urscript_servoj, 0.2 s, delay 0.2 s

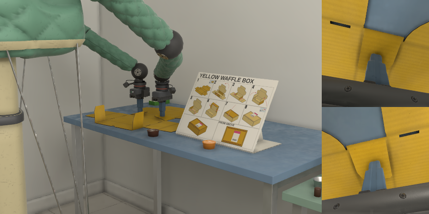R joints 56 -12 -94 52 61 -72 -44, 711 338 26, 0 0 -100, -92 -39 0, 0. L joints 51 62 -90 93 67 -58 -29, 654 481 26, 0 0 -100, 92 39 0, 0. Torso joints 931. Base. Camera -364 -1690 509, 46 87 -19, 88 -47 -1
servoj([0.9851, -0.2045, -1.6493, 0.9007, 1.0698, -1.2620, -0.7650]) # right
rq_move(255) # right
servoj([0.8968, 1.0789, -1.5681, 1.6251, 1.1645, -1.0099, -0.5080]) # left
rq_move(255) # left
set_torso([0.931])
set_base([0.000, 0.000, 0.0000])

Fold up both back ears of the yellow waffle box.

servoj([1.0339, -0.1091, -1.6178, 1.0544, 1.0832, -1.3256, -0.7347]) # right
rq_move(254) # right
servoj([0.9363, 1.1768, -1.5660, 1.7038, 1.2041, -1.0351, -0.5441]) # left
set_base([0.000, 0.000, 0.0001])
